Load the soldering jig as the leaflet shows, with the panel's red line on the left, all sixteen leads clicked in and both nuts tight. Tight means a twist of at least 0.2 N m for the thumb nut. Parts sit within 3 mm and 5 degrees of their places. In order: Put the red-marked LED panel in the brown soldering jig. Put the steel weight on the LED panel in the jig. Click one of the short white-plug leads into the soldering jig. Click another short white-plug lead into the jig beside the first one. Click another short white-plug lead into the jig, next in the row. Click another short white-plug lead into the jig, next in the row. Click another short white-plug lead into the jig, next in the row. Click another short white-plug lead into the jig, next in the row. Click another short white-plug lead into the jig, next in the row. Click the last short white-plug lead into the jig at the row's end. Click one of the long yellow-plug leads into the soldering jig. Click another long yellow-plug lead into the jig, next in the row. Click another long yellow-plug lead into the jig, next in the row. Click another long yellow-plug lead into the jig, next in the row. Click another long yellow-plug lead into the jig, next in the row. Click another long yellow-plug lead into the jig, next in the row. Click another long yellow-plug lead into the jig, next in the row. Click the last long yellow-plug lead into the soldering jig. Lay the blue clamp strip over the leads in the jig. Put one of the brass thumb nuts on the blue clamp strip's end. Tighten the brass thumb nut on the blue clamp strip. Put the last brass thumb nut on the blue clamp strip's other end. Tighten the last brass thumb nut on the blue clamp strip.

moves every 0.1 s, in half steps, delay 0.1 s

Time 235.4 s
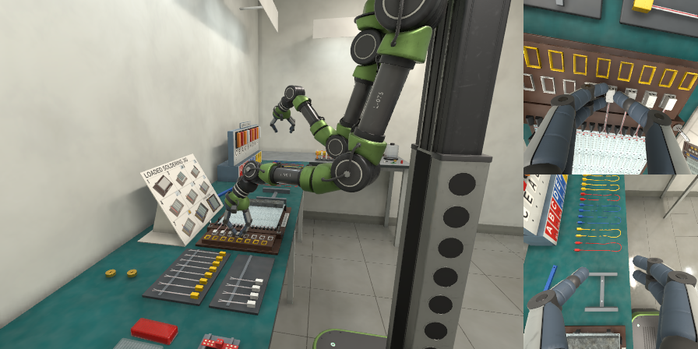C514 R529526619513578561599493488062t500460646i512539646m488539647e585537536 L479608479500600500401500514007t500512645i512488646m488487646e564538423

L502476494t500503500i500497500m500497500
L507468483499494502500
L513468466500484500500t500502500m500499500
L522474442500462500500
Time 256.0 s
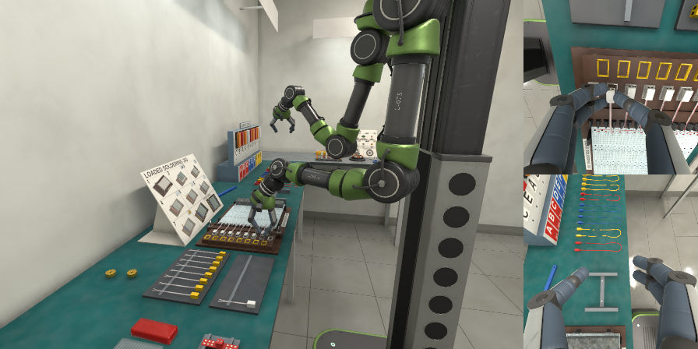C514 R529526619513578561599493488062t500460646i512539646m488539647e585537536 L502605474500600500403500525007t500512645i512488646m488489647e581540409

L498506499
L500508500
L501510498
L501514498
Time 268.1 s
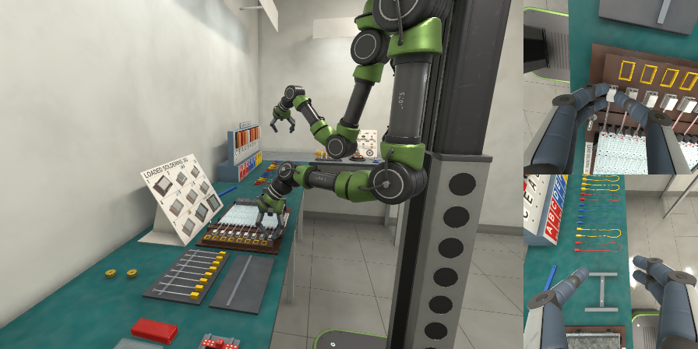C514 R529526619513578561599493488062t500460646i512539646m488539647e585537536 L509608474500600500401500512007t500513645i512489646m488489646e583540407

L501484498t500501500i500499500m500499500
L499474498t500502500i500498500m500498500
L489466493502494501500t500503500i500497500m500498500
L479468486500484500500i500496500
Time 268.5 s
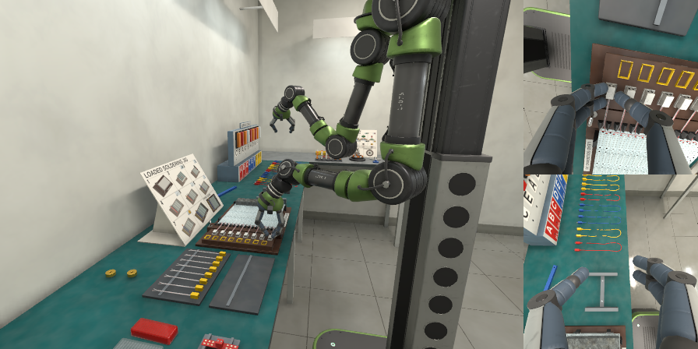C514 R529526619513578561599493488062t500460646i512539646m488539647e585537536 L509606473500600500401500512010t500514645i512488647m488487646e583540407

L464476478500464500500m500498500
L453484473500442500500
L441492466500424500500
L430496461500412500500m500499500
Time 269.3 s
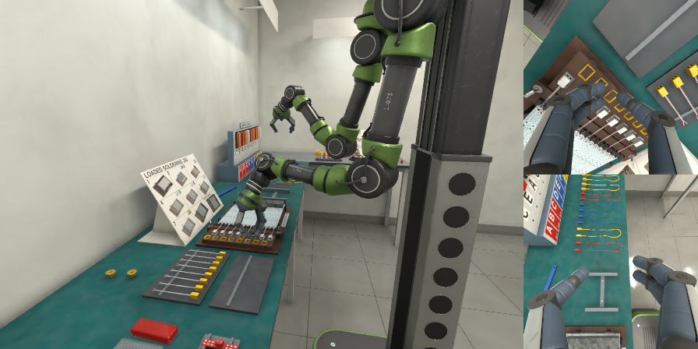C514 R529526619513578561599493488062t500460646i512539646m488539647e585537536 L490602463500600501418500442016t500517645i512484647m488484646e572540417

L421498454500406500500
L424500457500410500500
L437504463498418499500
L450510470498430499500
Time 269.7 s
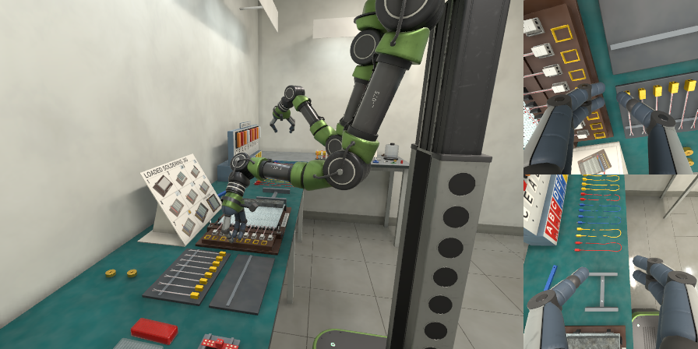C514 R529526619513578561599493488062t500460646i512539646m488539647e585537536 L477602456500600501459501409016t500517645i512484647m488484646e559537424

L464522478498452499500
L474530483
L484526490
hold
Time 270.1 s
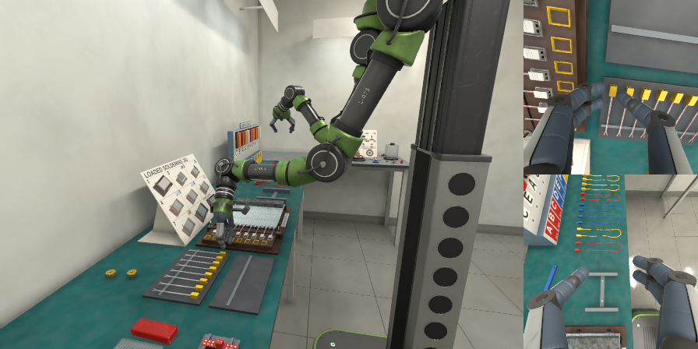C514 R529526619513578561599493488062t500460646i512539646m488539647e585537536 L471606453500600500484500401016t500517645i512484647m488484646e548533428

L499504496
hold
hold
L500510500500502500500
L498522499500504500500
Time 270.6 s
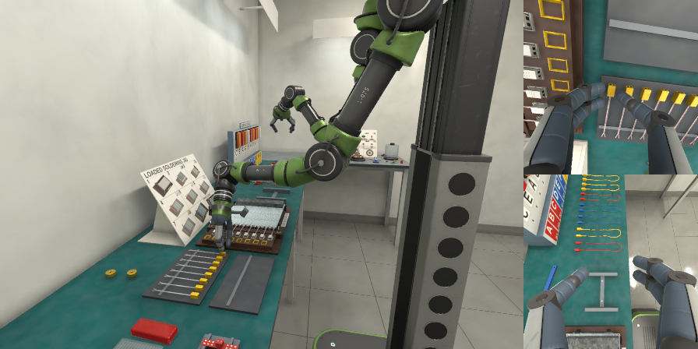C514 R529526619513578561599493488062t500460646i512539646m488539647e585537535 L470607452500600500484500401016t500517645i512484647m488484646e547532429

L498528499
L498524499
L500518500
L502510501t500496500i500505500m500503500
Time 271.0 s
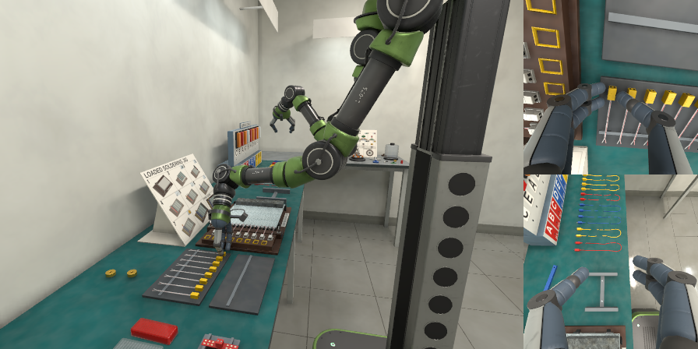C514 R529526619513578561599493488062t500460646i512539646m488539647e585537536 L469611453500600500482500402016t500517645i512484647m488484646e545531429

L502504499t500495500m500504500
L502502494i500506500m500504500
L500500492t500499500i500501499m500502500
L500498492t500496498i500504498m500502499
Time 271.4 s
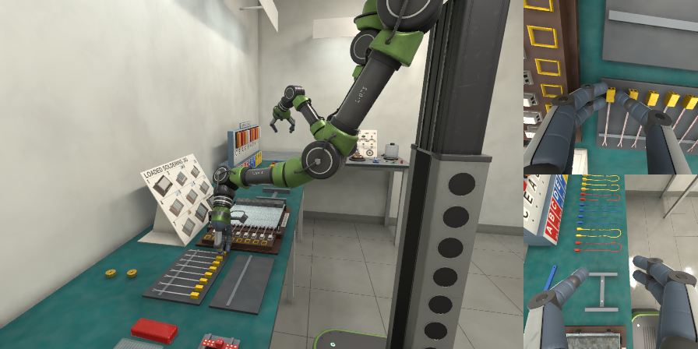C514 R529526619513578561599493488062t500460646i512539646m488539647e585537536 L469612453500600500482500402009t500513646i512488647m488487647e545531430

L502488494t500492497i500506497m500505498
L503476497t500490495i500509497m500507497
L502460499m500507497
L502448501500502500500t500491496m500508497
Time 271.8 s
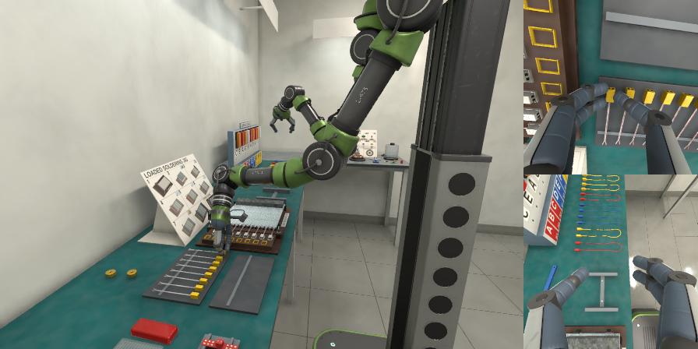C514 R529526619513578561599493488062t500460646i512539646m488539647e585537536 L469610452500600500482500402007t500512645i512488646m488487646e545531429

L496438507499504502500
L490436516500510500500
L484448521500532500500
L481466526500558500500
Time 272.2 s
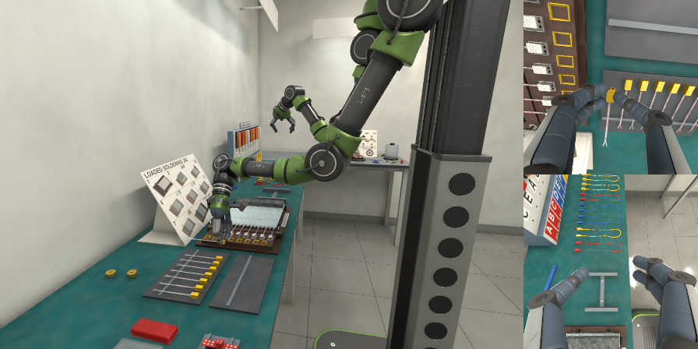C514 R529526619513578561599493488062t500460646i512539646m488539647e585537536 L468601454500600500479500402007t500512644i512488647m488488646e547532429

L478482529500582500500
L474490537500594500500
L470494542500600500500
L467494545501602502500
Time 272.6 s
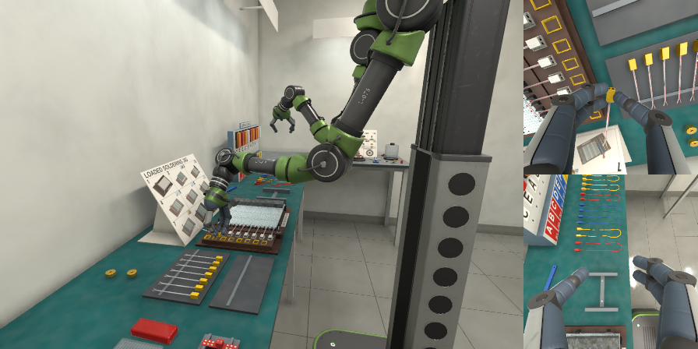C514 R529526619513578561599493488062t500460646i512539646m488539647e585537536 L464598459501600500439500421007t500512644i512488647m488488646e549533429

L465496547501604502500
L465498547501604502500
L465502545501602502500
L469506539502600501500
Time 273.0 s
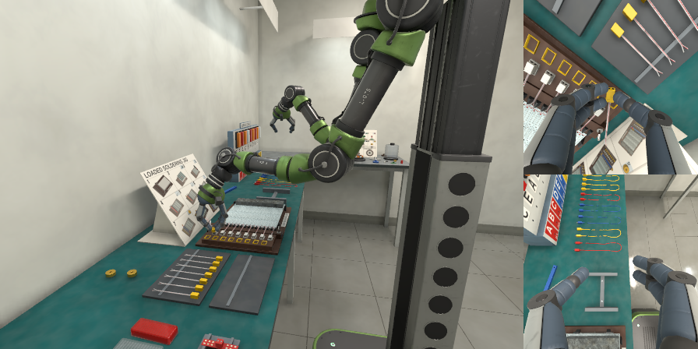C514 R529526619513578561599493488062t500460646i512539646m488539647e585537536 L459597467501600499405500468007t500512644i512488647m488488646e549533429

L472510534502590501500
L478516529503576503500
L484530523503548503500
L488540515
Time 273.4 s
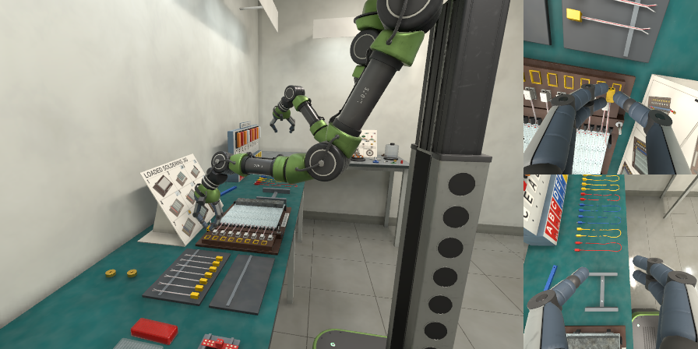C514 R529526619513578561599493488062t500460646i512539646m488539647e585537536 L454599473500600499401500516007t500512644i512488647m488488646e547532429

L494534509502508501500
hold
hold
L502500499
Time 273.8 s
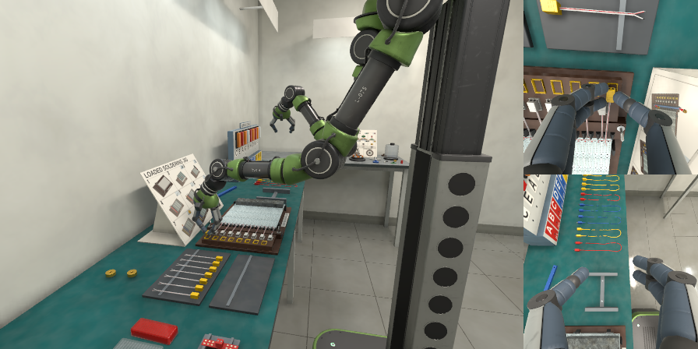C514 R529526619513578561599493488062t500460646i512539646m488539647e585537536 L453604475500600500403500523007t500512644i512488647m488488646e544531430

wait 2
L498502499500496500500
L496506501500494500500
L496506501500494500500
L498506499
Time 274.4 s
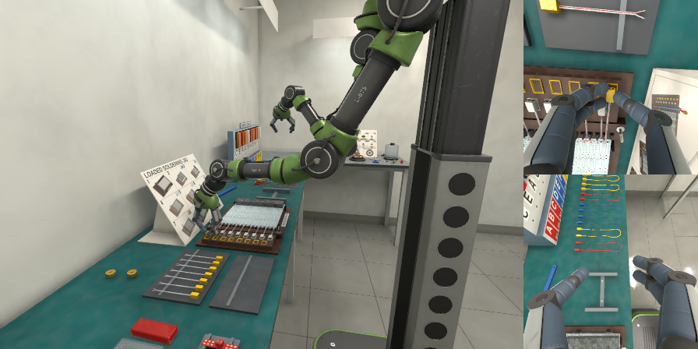C514 R529526619513578561599493488062t500460646i512539646m488539647e585537535 L452605475500600500402500521007t500512644i512488647m488488646e544530430

L501508498500498500500
L502510499
L502512499
L502514499
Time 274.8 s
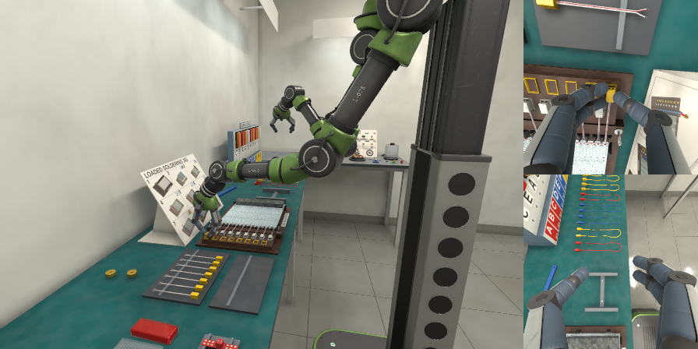C514 R529526619513578561599493488062t500460646i512539646m488539647e585537536 L452607475500600500402500520007t500512644i512488647m488488646e543530431

hold
hold
hold
L501500498t500494498i500507497m500506498
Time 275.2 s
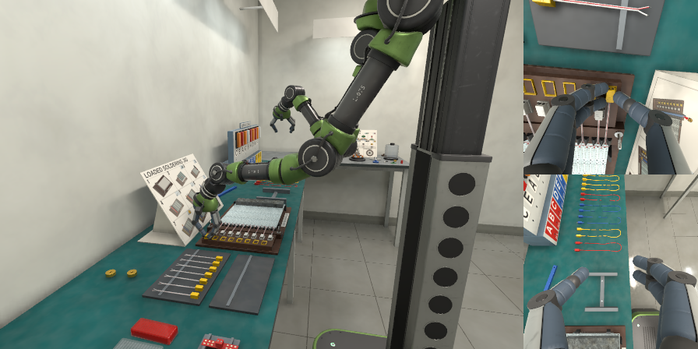C514 R529526619513578561599493488062t500460646i512539646m488539647e585537535 L452608475500600500402500519007t500512644i512488647m488488646e542530431

L501494498t500498499i500502499m500502499
L501486498t500501500i500499500m500499500
L503476497500498500500t500502500i500498500m500498500
L507466487500492500500t500502500i500498500m500498500
L514466477500482500500i500498500m500499500
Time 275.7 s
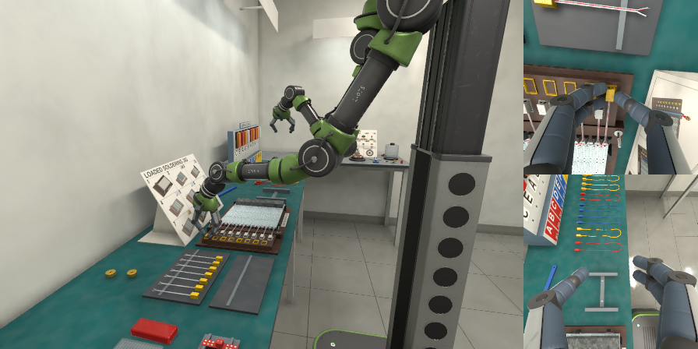C514 R529527619513578561599493488062t500460646i512539646m488539647e585537536 L452606475500600500402500519010t500513645i512487647m488486646e543530431

L519474466500462500500t500502500i500498500m500499500
L523484461500440500500
L527492453500422500500t500502501
L528496448500410500500
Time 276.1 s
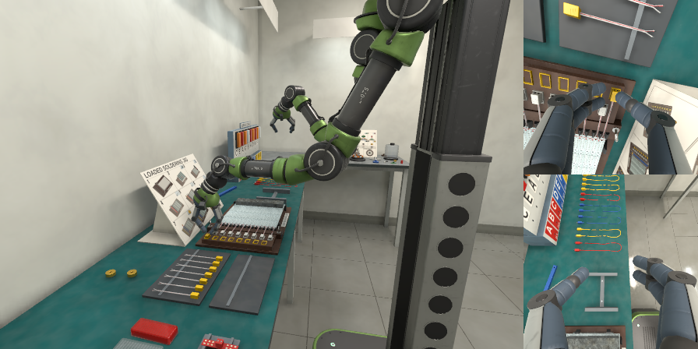C514 R529526619513578561599493488062t500460646i512539646m488539647e585537536 L454602471500600500400500502014t500515645i512485647m488485646e547532429

L533498438500404500500m500499501
L536498435498400499500
L536498433498400499500m500499500
L536498433498400499500
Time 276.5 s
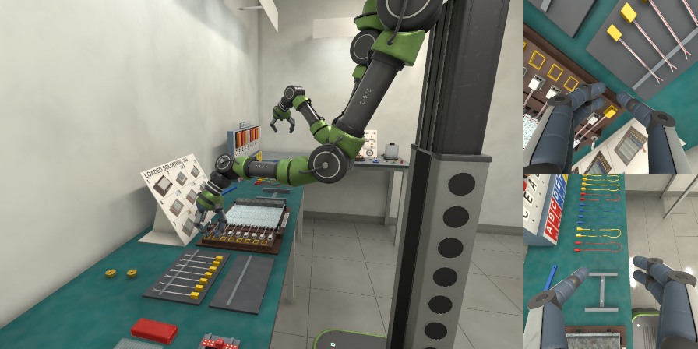C514 R529526619513578561599493488062t500460646i512539646m488539647e585537536 L459602462500600501412501452016t500517646i512484647m488484647e549533427

L535502437498402499500
L532504442498404499500
L527506451499412498500
L523510461499424498500
